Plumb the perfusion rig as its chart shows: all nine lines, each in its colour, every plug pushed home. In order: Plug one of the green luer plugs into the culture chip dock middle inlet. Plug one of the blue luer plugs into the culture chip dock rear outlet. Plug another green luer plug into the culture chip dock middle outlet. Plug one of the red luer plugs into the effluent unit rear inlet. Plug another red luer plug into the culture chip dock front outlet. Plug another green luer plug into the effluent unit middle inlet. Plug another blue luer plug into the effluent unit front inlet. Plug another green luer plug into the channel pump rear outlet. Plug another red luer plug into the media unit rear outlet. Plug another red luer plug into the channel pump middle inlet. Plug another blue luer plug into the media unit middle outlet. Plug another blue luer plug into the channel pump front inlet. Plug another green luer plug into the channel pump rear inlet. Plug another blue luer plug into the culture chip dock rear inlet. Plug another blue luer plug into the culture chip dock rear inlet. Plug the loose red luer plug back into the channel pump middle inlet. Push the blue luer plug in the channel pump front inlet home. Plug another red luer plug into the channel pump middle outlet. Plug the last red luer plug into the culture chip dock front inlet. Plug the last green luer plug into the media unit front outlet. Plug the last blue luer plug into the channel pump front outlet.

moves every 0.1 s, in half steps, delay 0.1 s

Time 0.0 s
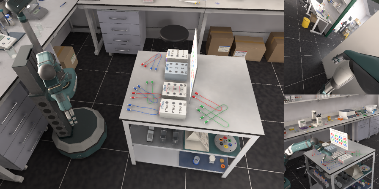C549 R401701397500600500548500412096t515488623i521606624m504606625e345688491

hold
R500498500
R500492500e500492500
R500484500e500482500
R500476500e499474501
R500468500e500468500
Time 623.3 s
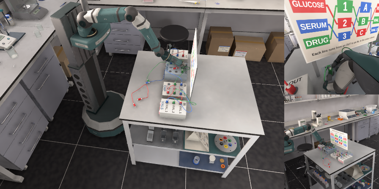C549 R570770564558570543560500420016t517525607i517568608m506544574e473662570

R464474477500506500500
R456478473500506500500t500502500
R452486468500506500500
R452492465500508500500
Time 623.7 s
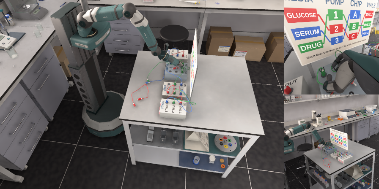C549 R563765559559569541557500418017t517525606i517569608m506544574e471654568

R457500467500508500500
R464506468500506500500
R473508476500506500500
R483506483
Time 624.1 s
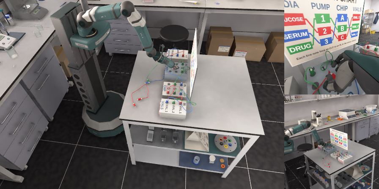C549 R554764552561569538553500415016t517525606i517569608m506544574e468651564

R490504490
hold
hold
hold
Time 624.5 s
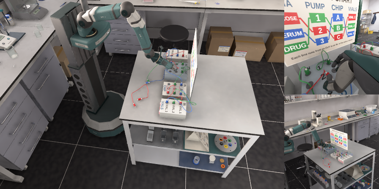C549 R552765549562569537551500414016t517526606i517569608m506544574e468651563

R504506504
R507514507501498501500
R511522509
R510524507
R507520504500498500500
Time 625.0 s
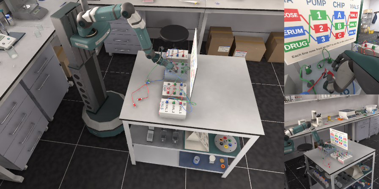C549 R553768550561569538552500415016t517526606i517569608m506544574e469653563

R504512501
R501506501
hold
hold
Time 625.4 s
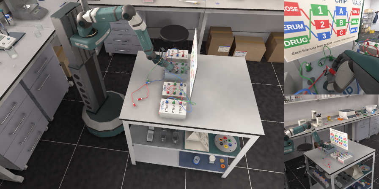C549 R554771551561570538553500415016t517526606i517569608m506544574e470656563

Rt501504500i501495500
hold
Ri501495500
Rt500502500i500495500
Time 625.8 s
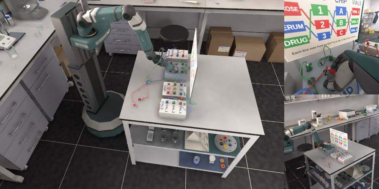C549 R554771551561569538553500415010t518529606i518564608m506544574e470656563

Rt500502500i500495500
Rt500502500i500495500
Rt500503500i501494500
Rt500499500i501494500
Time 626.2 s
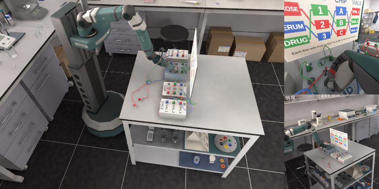C549 R554771551561569538553500415005t518531607i518559609m506544574e470656563

Rt500500499i500499498m500500499
Rm500500498
Rt500504499i500499499m500500497
hold
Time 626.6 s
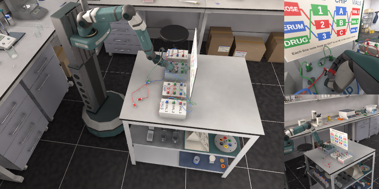C549 R554771551561569538553500415005t518531606i518557607m506544573e470656563

hold
Rt500501500
Rm500500499
R500500500497498503500
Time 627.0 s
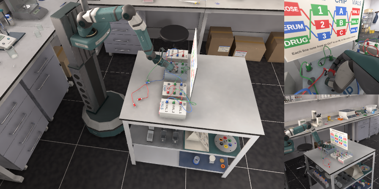C549 R554771551561569538553500415002t518533606i518557609m506544571e470656563

R500500500494494508500
R500500500490490515500
R501502499486484522500
R501502499483480525500
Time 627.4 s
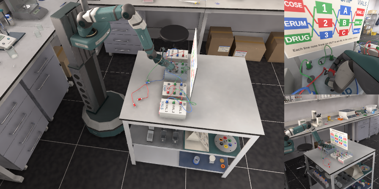C549 R554771551553576537557500418002t518533606i518557609m506544570e470655564

R501502499481478524500
R500502500480476522500
R501502501480476522500
R501502501481474521500
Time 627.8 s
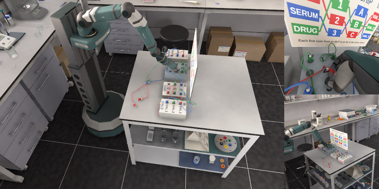C549 R553772551534588532569499428002t518533606i518557608m506544570e469652564

R503502500479474518500
R503500500479472515500
R503500500480472514500
R501500501480472514500
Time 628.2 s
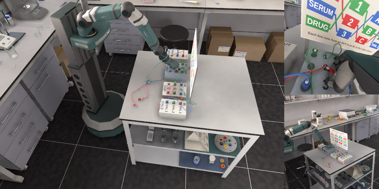C549 R553772551517596523582499443002t518533606i518557608m506544570e469652564

R503500503479470512500
R503500503480470511500
R501500501479470510500
R501500501480470508500
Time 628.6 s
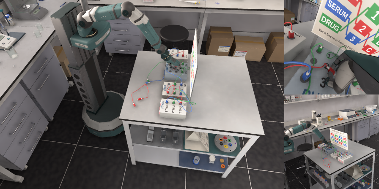C549 R553772550505599511592500462002t518533606i518557608m506544570e469652565

R501500501479470507500
R501500501479470504500
R501500501479468504500
R500500503479468504500
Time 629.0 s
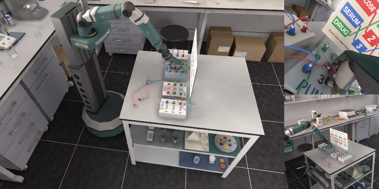C549 R553772550500600496599499483002t518533607i518557608m506544570e469652566

R500500503477470503500
R499500501477470500500
R500502500477470500500
R501502501476470498500
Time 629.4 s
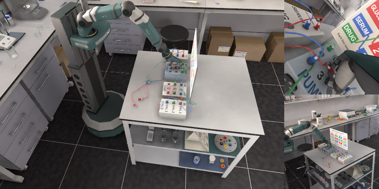C549 R553772550501598479600500506002t518533607i518557608m506544570e469652567

R500502503476472495500
R500502503476472495500
R499502501475472494500
R499502501473474493500
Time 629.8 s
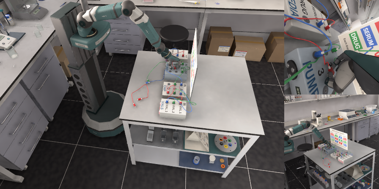C549 R554772549510593464597500526002t518533607i518557608m506544570e470651568

R499502501475474491500
R499502501473476490500
R499502501473476487500
R497504500472478486500
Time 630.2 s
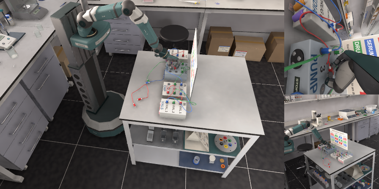C549 R554771549524583450590500544002t518533607i518557608m506544570e470651569

R497504500473480484500
R497504500475484486500
R500504500480488488500
R500502500487492493500
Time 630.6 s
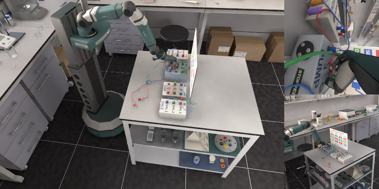C549 R554771549540569440583500555002t518533606i518557608m506544570e470653570

hold
hold
hold
Rt501502499i501497499
Rt501508496i501492496m500500499
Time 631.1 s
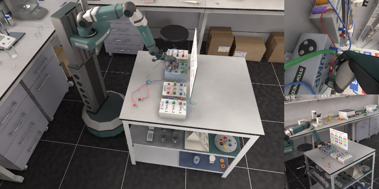C549 R554771549543566438582501557002t518533607i518557608m506544570e471654570

R500494500501502499500t502513492i503487492m500500498
R500484500506504497500t502516490i503484490m500500497
R501472501513508496500m500500497
R503468503521514496500t502517490m500500497
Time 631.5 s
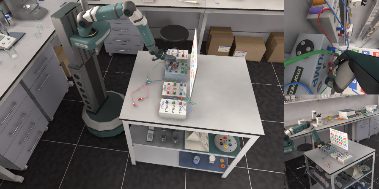C549 R554768549542568440584497555001t518534606i519556608m506544567e470652570

R504470504528518495500i503484490m500500497
R504476504533522496500m500500497
R504478504534522495500
R504478504533522493500
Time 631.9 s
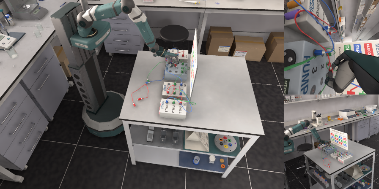C549 R555763551537578449589485542001t518534607i519556608m506544564e469648570

R503480506533522493500
R504482507534522495500
R504484510534522495500
R504484510533520493500
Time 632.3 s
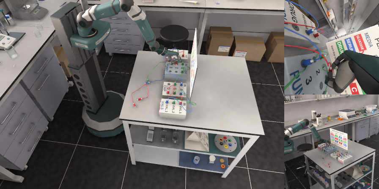C549 R556760553533587464594473522001t518534607i519556608m506544563e467644570

R504486513533520493500
R504488513534520495500
R505490514534520495500
R505490514534520495500
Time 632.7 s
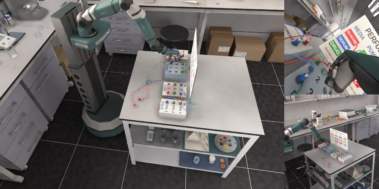C549 R556757556533592481594467501001t518534607i519556608m506544563e467642570

R505492514534520495500
R504496516534520495500
R505498517534520495500
R505500517534520495500
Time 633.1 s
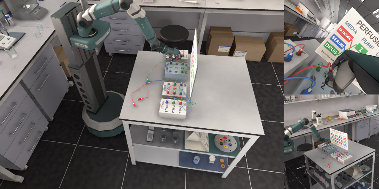C549 R558756560535594499591466478001t518534607i519556608m506544563e466642571

R505502514534520495500
R504506516534520495500
R503508514534520495500
R503510514534520495500
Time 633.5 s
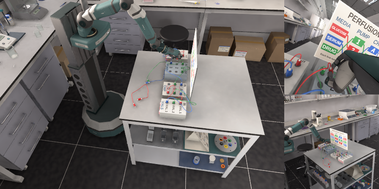C549 R559757564539591516585471457001t518534607i519556608m506544563e467643572

R504512513534520495500
R503514511534520495500
R501516510534522495500
R501518510534520495500
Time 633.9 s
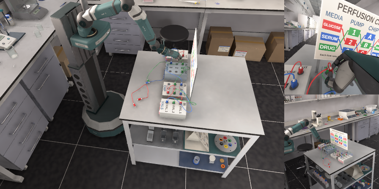C549 R560759567546583531576481438001t518534607i519556608m506544563e468646572

R501522507531520495500
R500526506527516496500
R500524503517512497500
R500518503510506499500t502518489i504483489m500501499
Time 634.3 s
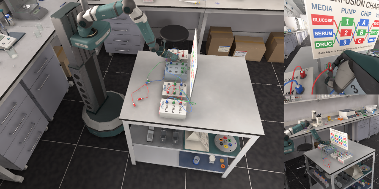C549 R560763569553574541567493426001t518534607i519556608m506544563e470650573

R500510500
hold
hold
hold
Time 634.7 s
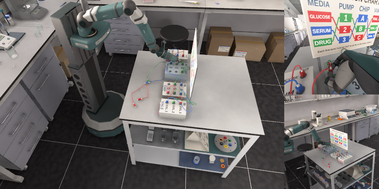C549 R560765569554573542566495425002t519534607i519556608m506545562e471653573

R501506499503502500500
R501512496
R500516494503502500500
R500516492501502501500
R499510487501504501500
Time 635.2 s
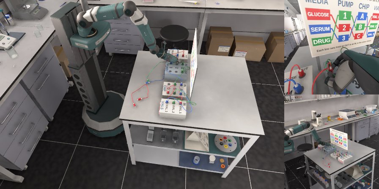C549 R561768568555572543564496424002t519533607i519556608m506545562e471655572

R497504480
R495502477500504500500
R495502477500504500500
R495502477500504500500
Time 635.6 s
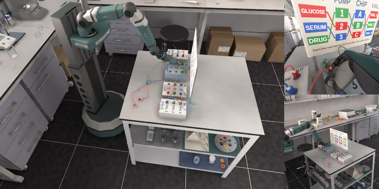C549 R560768565555573542563497422002t519533607i519556608m506545562e471655570

R495500477500504500500
R496496482
R499492487501502499500
R499486501
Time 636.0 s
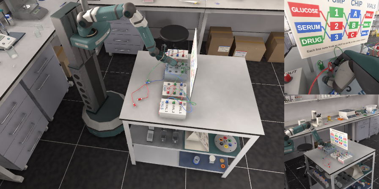C549 R559768560556573540560497420002t520533607i519556608m506545562e471655568

R501484516
R501486524499496499500
R501492524499496499500
R501496516
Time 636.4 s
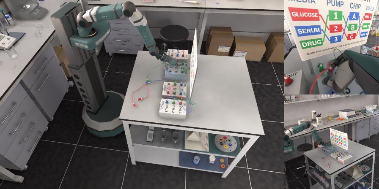C549 R559766561556572540561497420002t520534607i519555608m506545562e470653569

hold
hold
hold
hold
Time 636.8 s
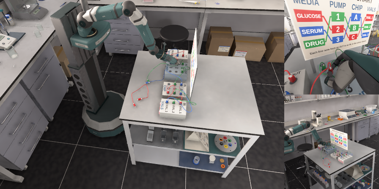C549 R559765562556572541561497421002t520533607i519556608m506545562e470652569

hold
hold
R500498503
hold
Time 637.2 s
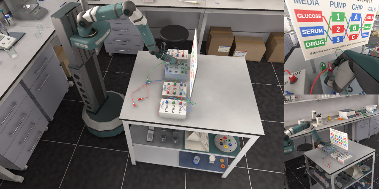C549 R559765563556572541561497421002t520533607i519556608m506545562e470652569

R499500501500500500500
hold
R500500500
hold
R500502503499498499500
R500508508496496496500
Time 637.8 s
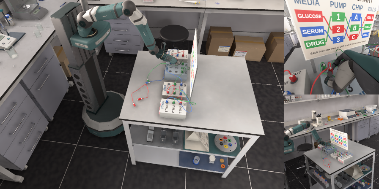C549 R559765563556572541562497421002t520533607i519556608m506545562e470652570

R501512513496496493500
R500516514494496491500
R500514511496496493500
R500512506
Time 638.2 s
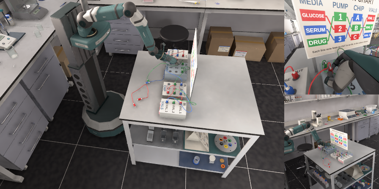C549 R560767565558571540563492423002t520533607i519556608m506545562e471655570

R501506501
R500504500
R500504503
R498504507
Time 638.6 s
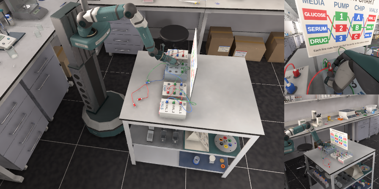C549 R560769566558571540564490424002t520533607i519556608m506545562e472657571

R497504506
R493506501
R493506498
R496506496
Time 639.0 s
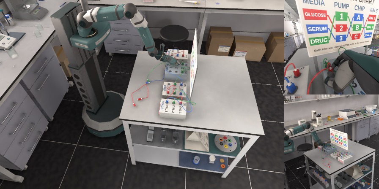C549 R560769566559570540564490424002t519534607i519556608m506545562e472657571

R500506494
R504506499
R504506501
R501506504
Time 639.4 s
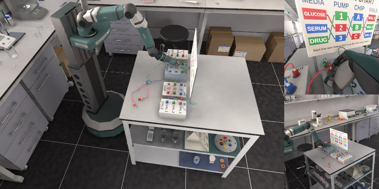C549 R560769565558571540564490424002t520533607i519556608m506545562e472658571

R499508504
R497512503
R496512501
hold
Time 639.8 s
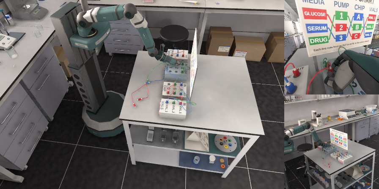C549 R560769566559570540564490424002t520534607i519556608m506545562e472658571

hold
R496516501
R496520501
R496522501
